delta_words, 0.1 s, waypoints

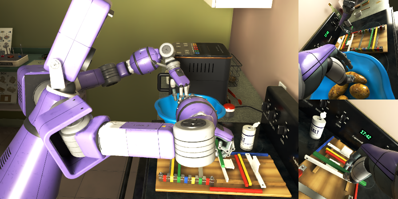R 254 594 843, 6 100 0, 100 -6 -6, 5, tips 15 37 124, 23 57 126, 6 57 125, -10 42 57. L 128 522 1154, 0 100 0, -57 0 82, 17, tips 15 -31 125, 24 -63 126, 6 -63 126, -10 -40 66. Base. Camera 693, 0 41 91, 100 0 0

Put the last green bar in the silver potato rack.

R left 31 down 2 away 7 ccw 3 close 5t501513495i499493498m500493497r500499500 L up 1 close 1t500500500i500500500m500500500r500500500 B500500500
